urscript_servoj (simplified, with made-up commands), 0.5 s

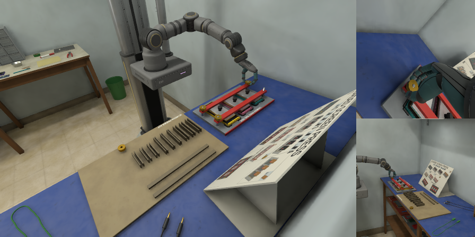R joints -90 80 -81 98 -86 -44 159, 504 289 840, 0 0 -100, 99 15 0, 26, tips 11 20 104, 22 58 105, 4 60 106. Torso joints 519. Base. Camera 947 -443 1288, -65 41 -64, 59 80 -9
servoj([-1.5754, 1.4039, -1.4100, 1.7072, -1.4964, -0.7723, 2.7739])
rq_move(173)
set_thumb([0.011, 0.020, 0.104])
set_index([0.022, 0.058, 0.105])
set_middle([0.004, 0.060, 0.106])
set_torso([0.519])
set_base([0.000, 0.000, 0.0000])

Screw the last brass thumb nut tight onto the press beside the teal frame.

servoj([-1.5764, 1.4045, -1.4104, 1.7082, -1.4983, -0.7730, 2.7768])
rq_move(130)
set_thumb([0.012, 0.013, 0.104])
set_index([0.020, 0.066, 0.105])
set_middle([0.005, 0.066, 0.105])
